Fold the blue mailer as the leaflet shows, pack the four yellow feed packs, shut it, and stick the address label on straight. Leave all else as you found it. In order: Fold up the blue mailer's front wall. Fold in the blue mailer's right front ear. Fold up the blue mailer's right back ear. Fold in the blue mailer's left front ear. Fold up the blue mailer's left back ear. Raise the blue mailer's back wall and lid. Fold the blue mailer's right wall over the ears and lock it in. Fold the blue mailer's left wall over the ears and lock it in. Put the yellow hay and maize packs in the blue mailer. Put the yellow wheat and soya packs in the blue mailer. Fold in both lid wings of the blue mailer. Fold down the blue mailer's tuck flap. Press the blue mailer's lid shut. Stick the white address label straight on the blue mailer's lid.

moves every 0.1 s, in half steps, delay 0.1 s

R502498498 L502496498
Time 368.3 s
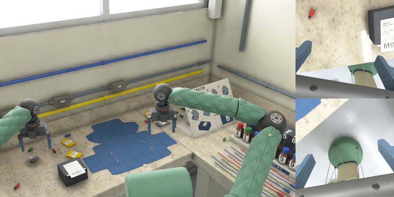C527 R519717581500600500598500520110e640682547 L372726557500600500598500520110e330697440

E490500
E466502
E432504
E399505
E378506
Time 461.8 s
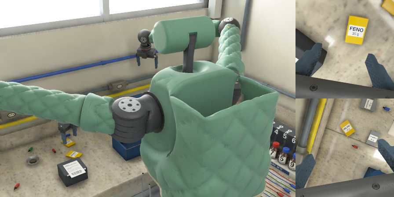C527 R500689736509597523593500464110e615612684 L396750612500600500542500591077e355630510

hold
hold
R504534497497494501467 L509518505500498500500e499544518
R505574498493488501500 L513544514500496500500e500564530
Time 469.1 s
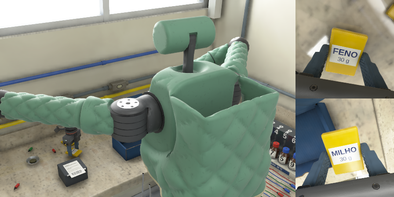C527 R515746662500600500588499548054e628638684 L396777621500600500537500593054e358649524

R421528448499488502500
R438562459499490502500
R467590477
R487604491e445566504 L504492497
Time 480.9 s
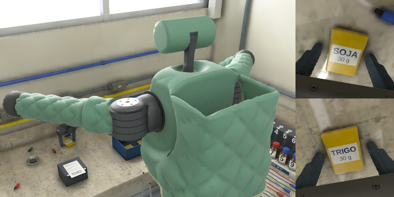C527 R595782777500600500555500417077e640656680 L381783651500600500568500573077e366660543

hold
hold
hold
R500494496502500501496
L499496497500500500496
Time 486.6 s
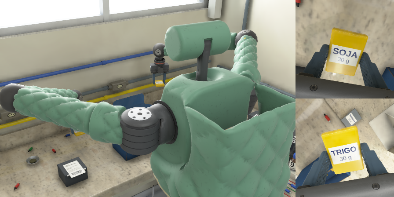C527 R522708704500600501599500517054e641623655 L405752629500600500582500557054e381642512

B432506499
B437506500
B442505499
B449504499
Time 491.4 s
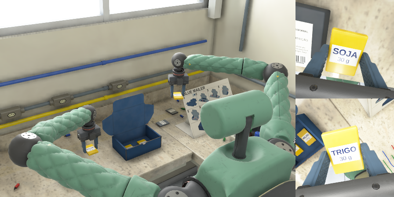C527 R544708666500600500599500517054e662652616 L427752591500600500582500557054e401666470

Re476532503 Le507534513
Re476532503 Le507536513
Re476532503 Le507534513
Re476532503 Le507534513
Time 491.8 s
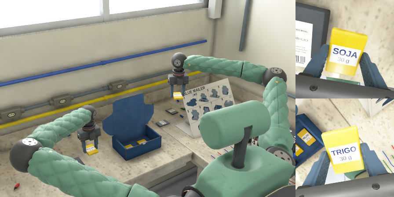C527 R544708666500600500599500517054e661659615 L427752591500600500582500557054e401672469

Re476532503 L500498496e507536513
Re476530503 Le507534513
Re476528503 L499498497e507532513
Re474528502 Le508532514
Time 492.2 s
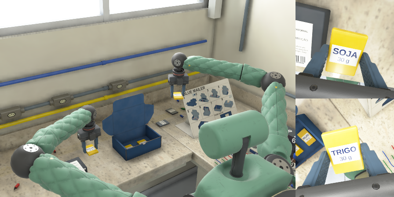C527 R544708666500600500599500517054e660665614 L427752591500600500582500557054e402677467

R499498497e476526503 Le507530515
Re475524504 Le506528515
Re477518505 Le506522515
R500498496e477518504 Le506524515
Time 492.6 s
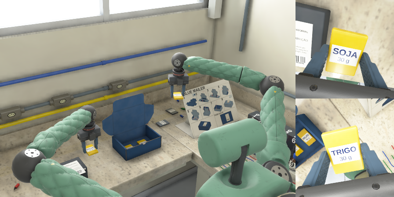C527 R544708667500600500599500517054e659668613 L427752591500600500582500557054e402680467

Re477516504
hold
Re478512506 Le505516516
hold
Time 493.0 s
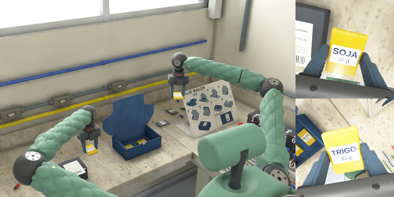C527 R544708667500600500599500517054e659671613 L427752591500600500582500557054e403683467

hold
hold
hold
hold
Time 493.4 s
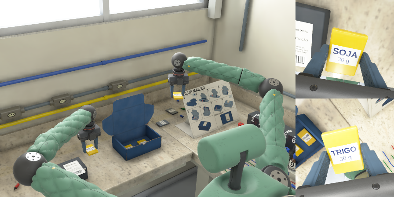C527 R544708667500600500599500517054e659671613 L427752591500600500582500557054e403683467

L527502522
L556504547
L577504567e541506595
L580504571e546506596
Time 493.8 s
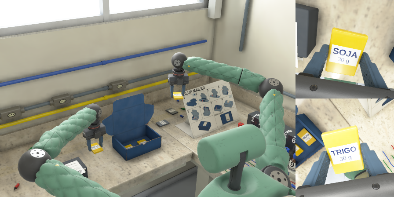C527 R544708667500600500599500517054e659671613 L437753600500600500582500557054e407683477

L586502572e551508599
L584502571e554510598
L581502569e556514597
L582504570e561520597
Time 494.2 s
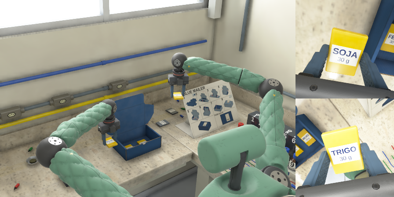C527 R544708667500600500599500517054e659671613 L454754616500600500582501557054e417683495

L581506572e565524597
L581508572e569524595
L575526564e565532586
L563544552e557542575
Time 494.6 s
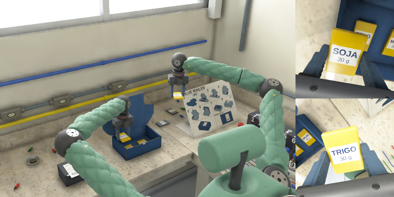C527 R544708667500600500599500517054e658671613 L471757631500600500582501557054e429685511

L535536528e537538550
L510508508e518522526
Le508516514
hold
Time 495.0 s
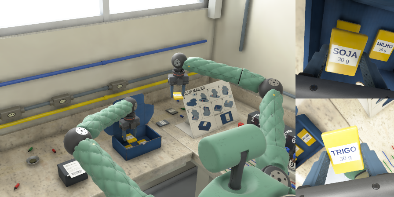C527 R544708666500600500599500517054e658671613 L476762635500600500582500557054e433688516

hold
hold
R501500498
R501498498 L499498497
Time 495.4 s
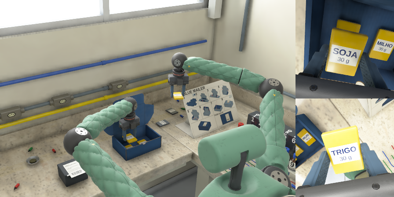C527 R544708667500600500599500517054e659671613 L476762635500600500582500557054e433688516

hold
R500496496
hold
hold
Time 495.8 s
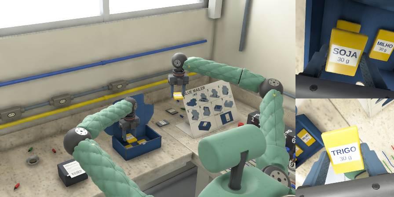C527 R545708667500600500599500517054e659671613 L476762635500600500582500557054e433688516

R499494497 L501540498
R494498494 L503580499e509556525
R473518487500494500500 L501588498e508558523
R450542479500488500500 L500560500501500498513e511544522
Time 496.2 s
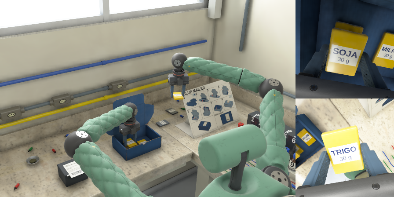C527 R544709666500600500599500517054e658671613 L476773635500600500582500557054e433692517

R435560473500482500500 L499532497
R429564471500480500500 L500502496
R429568471500482500500 L500462496
R428568470502482501500e429526521 L500428496502502501500
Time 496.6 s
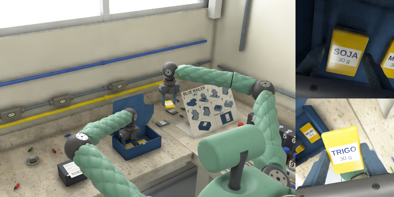C527 R530722662501600500596500529054e650675616 L476778635500600500582500557067e432696518

R428570470502480501500e428526520 L495406493502504501500
R426570469500480500500e423530520 L484402484503510499463
R425570470499480502500e421534519 L463412468505524498500
R427570471499480502500 L444432453510538499500
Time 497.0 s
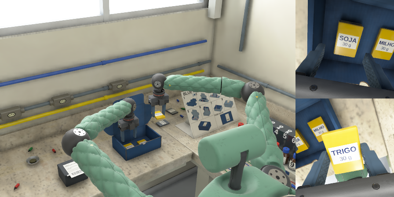C527 R515737656500600500591500542054e639678619 L474760634500600502585499552067e431688514

R427570471500482500500 L429452443513546498500e442504432
R430574473502482501500 L424462438514550496500e437514424
R444582476502486501500 L424468435514552496500e438524423
R463590484500490500500 L427468437515554497500e443528425
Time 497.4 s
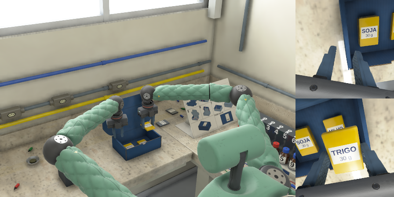C527 R499756650500600500584500555054e623686622 L457750621505599511599493516030e415686493

R481596492 L428466440514554499500e449528427
R494594494 L426464444514556499500e454532429
R499574497 L433464464515558497500e467536452
R501554498502500501513 L444464490515560497500e482536479
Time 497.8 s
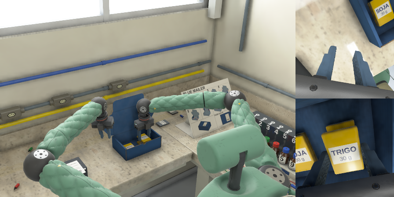C527 R496773649500600500582500557054e619693624 L444744611511598518598492480030e406689479

R501526498 L461462526515562497500e502534522
R503504499 L476462557517562498500e518536558
R503460499 L492464582517560498500e536530588
R504424500 L500466591515556497500e550526605
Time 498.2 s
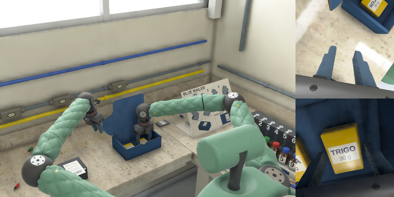C527 R496778649500600501582499557067e619696624 L436737618523595522580495440030e405694478

R504396500499500502500 L506470581513546498500e553522599
R511394501497504501463 L506476560512534500500e547518585
R530404512493518501500 L502484533506520501500
R555430525486534501500
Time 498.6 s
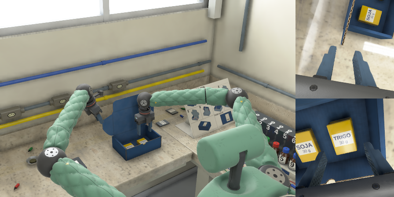C527 R497759650499600499584501555054e621689623 L436732633531593521558499418030e413697494

R576454540480546503500
R589464549479554505500e558514502
R594470554477556504500e557512499
R590470552477556504500
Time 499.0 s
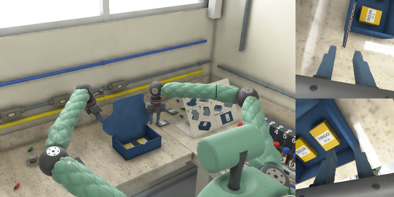C527 R514749659494599487597509523030e635688622 L436732634531593521557500418030e414697496

R589470551477556504500
R589468551477558504500
R577468547477554504500e539514496
R555470546479552505500
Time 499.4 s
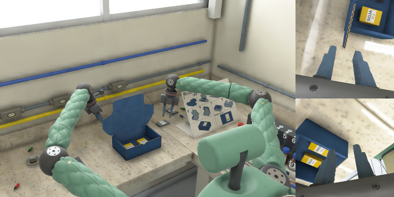C527 R532744670483595475597512481030e650690621 L436732634531593521557500418030e414697496

R503470540479552505500
R455468541477556504500
R413466539477558504500
R401468539477560504500e395500518
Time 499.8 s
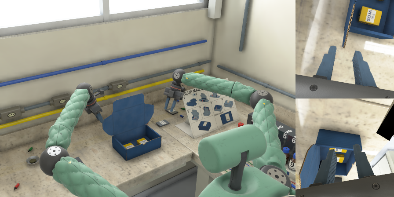C527 R530738680469590469582508443030e652691620 L436732634531593521557500418030e414697495

R413470534480552503500
R433472527485540503500
R464482512492522502500
hold
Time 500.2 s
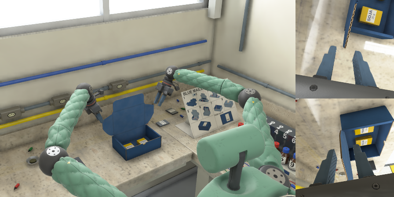C527 R514733687457585469558499418030e636689622 L436732634531593521557500418030e414697496

R499496497502502501500
hold
R499498497
R499498497
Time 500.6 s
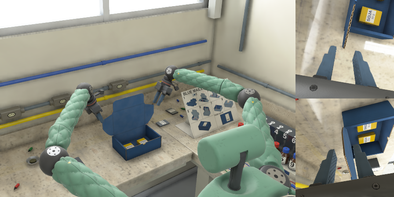C527 R513732688456585470557500418030e636689622 L436732634531593521557500418030e414697495

hold
R500494496
R498494495
hold
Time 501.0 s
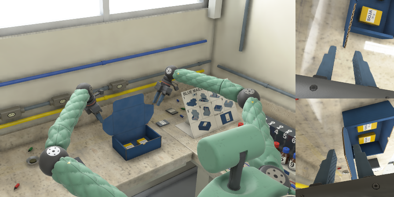C527 R513733688456585470557500418030e636689622 L436732634531593521557500418030e414697495

hold
hold
R490520490503500495492 L507522504501500498492
R478542481505500491488 L517546511501500498488
R472552480505500491500 L518556512
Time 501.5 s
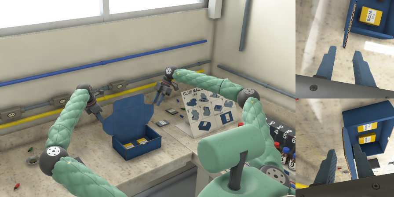C527 R512735687458586471557500418022e635690623 L437735635531593521557500418018e414700497

R475542484505500491494 L515546510498500499494
R488522489e460508503 L510526503e515518527
R498502492501500498488 L505504498500500500488e515506519
Le513508518
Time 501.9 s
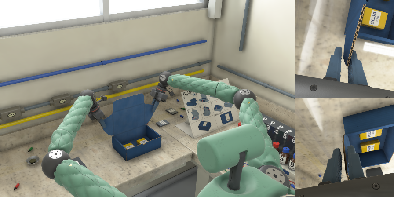C527 R508744685463589473557499418003e632690623 L440744637532593520557498418003e415702498

R501494494500504500500 L501494494500496500500
R501496489499518497500 L503498490498482499500
R505496482496534495500 L508498486495466497500
R510494474496548495500 L518494480494452499500
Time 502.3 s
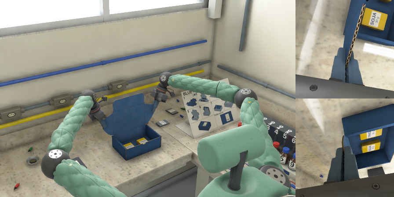C527 R508743684462589474553498415002e633689623 L440743637531593522561498421002e414702497

R511492467496560495500 L526492478494440499500e497478489
R508492464500566496500 L530492478496436500500e500468491
R502492462502568496500 L530494482496434503500
R498496462502566496500e504450484 L531496485498434504500
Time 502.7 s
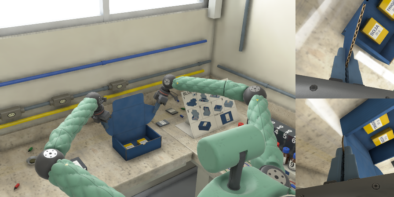C527 R510743677456590492508495400002e647681619 L445743632519593530590495456002e411694490

R494498465504564497500e489442483 L531498489498434504500
R492498464505564498500e484456487 L532498492501434503500
R491498463504564500500e483486498 L535500494503434504500
R488498464506564501500e474494502 L535498499504436505500
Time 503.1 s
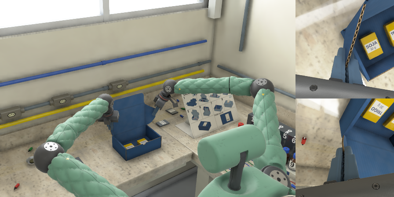C527 R510743671459590515462498407002e649671615 L452743631501594535600498503002e414684490

R484500466507566504500e463496505 L536500501506434506500
R482504465510562508500e458498506 L534504500511438506500
R484508466514560512500e460492503 L533508498517442507500
R495516468525542521500 L529516489528458515500
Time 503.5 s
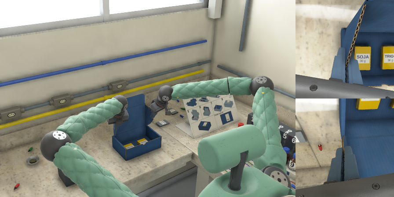C527 R507744665466588535428500430002e646668614 L458744631483592536590500543002e419677494

R507524467535522528500 L525524479539476524500
R515530469542508532500 L521530475544490528500
R514534474543502530500 L515534476545498531500
R513538480544498528500e529600530 L512538479542504532500
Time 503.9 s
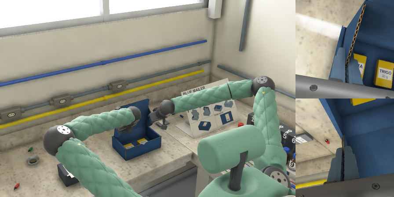C527 R508749658459566563416498446002e652673615 L464749628460573555580498560002e421673494

R510538485539494524500e529612530 L506536481537506529500
R508528489533494518500 L503528486528506524500
R505514491519496511500 L503512490517504514500
L501502494
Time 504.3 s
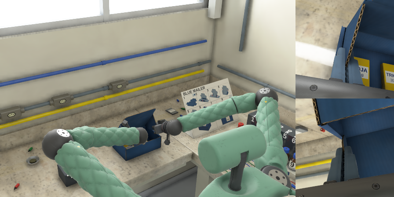C527 R510756656448541575418500443002e658690619 L465756625451550572582500557002e419678495

hold
R500496496500500500500
hold
hold
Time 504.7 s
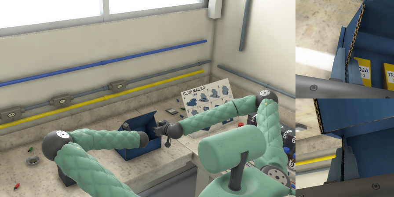C527 R511756655448540575418500443002e658690619 L465757624451549572582500557002e419678495

R499498497500500500512
hold
hold
hold
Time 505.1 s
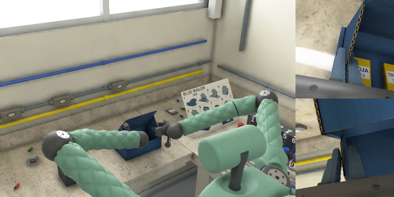C527 R511757655448540575418500443014e658690619 L465757625451549572582500557002e419678495

R505492491
R520480468
R534464446500496496500
R540444440501482482500e552488480
